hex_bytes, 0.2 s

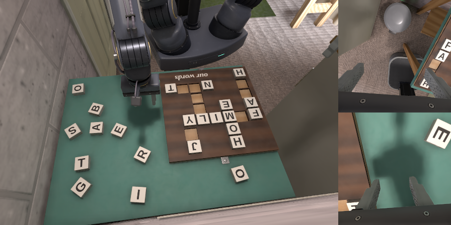R -78 547 343, 1 100 1, -100 1 -9, 53. L 510 371 424, 0 100 0, -92 0 -38, 110. Base. Camera 615, 1 88 48, 100 -1 0

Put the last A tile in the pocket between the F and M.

8E1A9080580080481284F800800800800800800000800800800
